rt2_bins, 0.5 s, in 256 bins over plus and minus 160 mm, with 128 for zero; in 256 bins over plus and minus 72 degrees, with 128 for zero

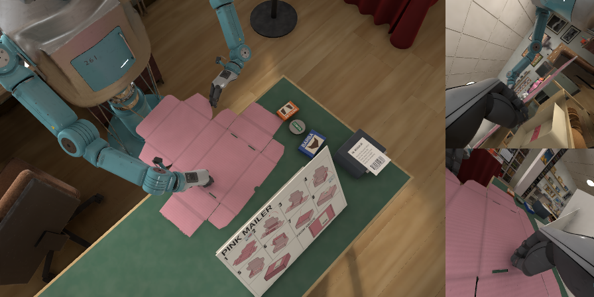R 644 -35 816, 5 8 -100, 50 86 10, 0, tips 15 45 122, 22 49 125, 7 49 124. L 425 211 793, 25 -70 -67, -23 63 -74, 0, tips 15 -41 124, 21 -50 125, 4 -49 125. Base. Camera 997 -142 1949, -33 20 -92, 68 72 -9

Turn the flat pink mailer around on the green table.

0 128 128 128 128 128 128 255 128 128 129 129 128 129 128 127 127 96 92 135 128 128 127 255 127 129 128 128 128 128 128 128 128 128 128 128
